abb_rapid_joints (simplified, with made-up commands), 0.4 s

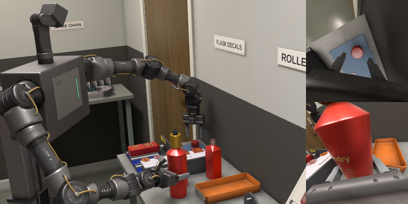R joints 30 13 -63 81 -7 -4 -148, 550 107 977, 49 85 -20, 87 -50 0, 77. L joints 83 52 -122 53 -56 18 3, 525 608 951, 0 0 -100, 100 -9 0, 65. Torso joints 907. Base. Camera 911 -1372 1738, -28 92 -28, 96 27 -7
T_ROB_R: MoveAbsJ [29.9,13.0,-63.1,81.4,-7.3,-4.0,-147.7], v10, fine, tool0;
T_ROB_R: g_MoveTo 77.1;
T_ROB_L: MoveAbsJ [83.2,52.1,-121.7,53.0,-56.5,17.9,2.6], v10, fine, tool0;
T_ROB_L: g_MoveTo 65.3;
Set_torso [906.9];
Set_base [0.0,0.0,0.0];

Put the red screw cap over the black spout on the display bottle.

T_ROB_R: MoveAbsJ [30.1,13.0,-63.2,81.4,-7.5,-4.3,-147.6], v10, fine, tool0;
T_ROB_R: g_MoveTo 70.1;
T_ROB_L: MoveAbsJ [82.4,51.1,-122.0,50.4,-56.3,19.3,2.3], v30, fine, tool0;
